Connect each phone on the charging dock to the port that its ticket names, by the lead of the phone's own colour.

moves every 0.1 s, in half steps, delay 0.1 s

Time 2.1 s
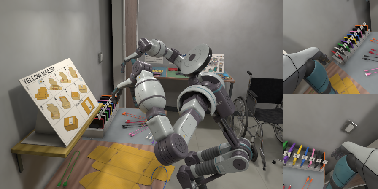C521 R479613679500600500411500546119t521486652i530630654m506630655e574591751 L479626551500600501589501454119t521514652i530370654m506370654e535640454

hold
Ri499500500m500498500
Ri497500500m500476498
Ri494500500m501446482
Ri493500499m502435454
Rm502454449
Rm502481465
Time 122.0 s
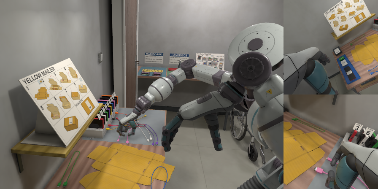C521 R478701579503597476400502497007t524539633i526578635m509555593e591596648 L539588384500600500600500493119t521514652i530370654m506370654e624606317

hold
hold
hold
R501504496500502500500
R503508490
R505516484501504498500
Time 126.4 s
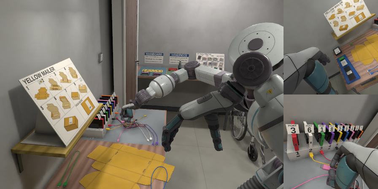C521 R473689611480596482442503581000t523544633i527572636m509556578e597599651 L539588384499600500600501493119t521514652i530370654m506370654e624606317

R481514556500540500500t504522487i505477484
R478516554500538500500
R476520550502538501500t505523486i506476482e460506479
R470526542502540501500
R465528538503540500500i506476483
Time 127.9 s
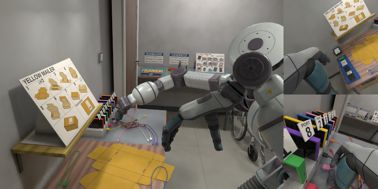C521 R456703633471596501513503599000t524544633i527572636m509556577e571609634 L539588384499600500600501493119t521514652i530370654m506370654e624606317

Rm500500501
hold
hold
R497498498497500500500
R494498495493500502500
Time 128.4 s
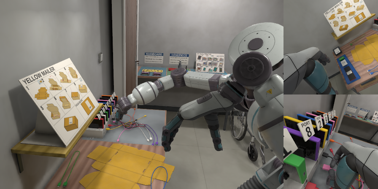C521 R456703633471596501513503599000t524543633i527571636m509556577e571609634 L539588384499600500600501493119t521514652i530370654m506370654e624606317

R492498494493500502500
R490498497494500501500
R488498499
R490500500
R490500500
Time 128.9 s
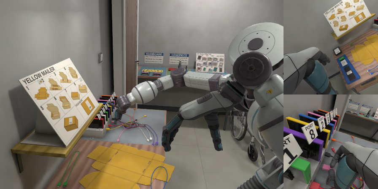C521 R453703632471596496513508599000t524543633i527571636m509556577e571609633 L539588384499600500600501493119t521514652i530370654m506370654e624606317

R490500500500504500500
R491500498500510503500
R491500495500512503500t503513494i503486491m500499501
R489500494502510501500t504515492i504483489
R488500496500508500500t504518491i504481487
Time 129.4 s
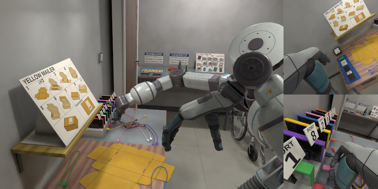C521 R452703632469595498520508598000t523544633i527571636m509556578e568610631 L539587384499600500600501492119t521514652i530370654m506370654e624606317

Rt505520489i505479485
Rt505522488i505477484
Rt506523487i505476483
hold
Ri506475482
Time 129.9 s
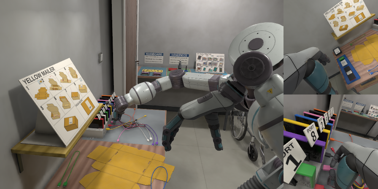C521 R452703632469595499523508597000t522544633i527572636m509556578e567611630 L539587384499600500600501492119t521514652i530370654m506370654e624606317

R488498493
R487498490
R485498490
R479498491
R476498492t505523486i505476484
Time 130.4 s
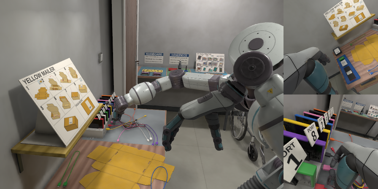C521 R452703632470595499523508597000t522544633i527572636m509556578e567611630 L539587384499600500600501492119t521514652i530370654m506370654e624606317

R473498492
R477498494
R478498496
hold
hold
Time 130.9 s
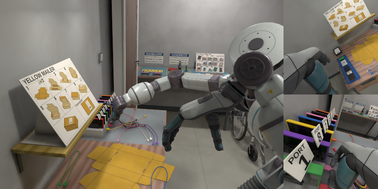C521 R449703631469595499523508597000t521544634i527573636m509556578e565611628 L539587384499600500600501492119t521514652i530370654m506370654e624606317

hold
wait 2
Rt503513493i502486492
R489500494t500499500i500499500
R494500495i501500500
R498500496i501500500
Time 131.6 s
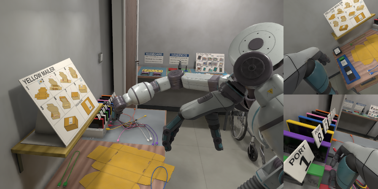C521 R449703631469595499523508597000t520544633i527574637m509556578e565611628 L539587384499600500600501493119t521514652i530370654m506370654e624606317

R503500500500500500500t501498500i501500499
R506498499i500500499e502490504
R506496499t500495500i499504499m500500501
R503494500500504500500t502496500m500499507
R506490499500512500500t503498500i499502499m500498509
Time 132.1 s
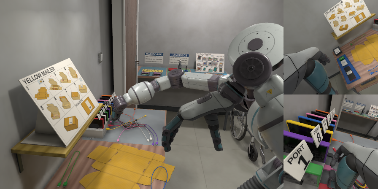C521 R450702631469595499523508597006t521540633i527577636m509555579e565610629 L539588384500600500600501493119t521514652i530370654m506370654e624606317

R507484498503520500500i500499499m500499509
R507476498503530500500i500499500m500500507
R507472498503536500500t501500500i500499500
R511470499502538501500m500501503
R514466498503540500500
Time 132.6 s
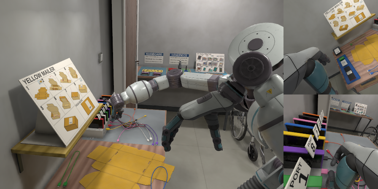C521 R451697631469595508545507589006t524539633i526578635m509554591e562609626 L539588384499600500600501493119t521514652i530370654m506370654e624606317

R518460504501540498500
R520458503501540498500
R525460507501540498500
R529466508501540498500
R536478513501540498500
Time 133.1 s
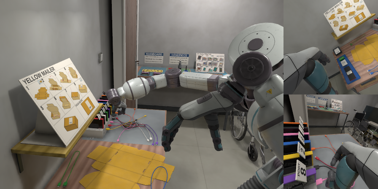C521 R457687633473594520573506568007t524539633i526577635m509555593e559607622 L539588384499600500600501493119t521514652i530370654m506370654e624606317

R542492515502540497500
R546502516502538497500
R548506517501538498500
R549506518501540498500e505492507
R550506517501540498500e499476504
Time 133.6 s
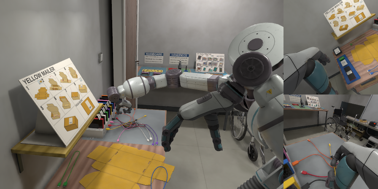C521 R469686637483594529592505539007t524539633i526577635m509555593e560608623 L539588384500600500600501492119t521514652i530370654m506370654e624606317

R547504514501540498500e500470503
R546508516501540498500e500474503
R540512514500540497500e495478496
R536516513500540497500e492492494
R528520509500538497500
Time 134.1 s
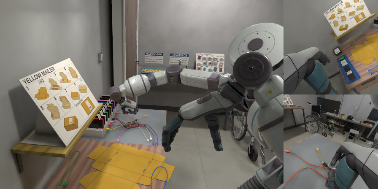C521 R481688641495594535600504504007t524539633i526577635m509555593e560602624 L539588384499600500600501493119t521514652i530370654m506370654e624606317

R525526510500538497500
R523530510500540497500
R523530510501540498500
R521528509501538498500
R519526508501534498500
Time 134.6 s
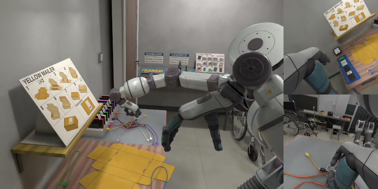C521 R488694644509593535595503469007t524539633i526577635m509555593e559607622 L539588384499600500600501493119t521514652i530370654m506370654e624606317

R515520507498526499500
R509514505500516500500
R504508501500508500500
hold
hold
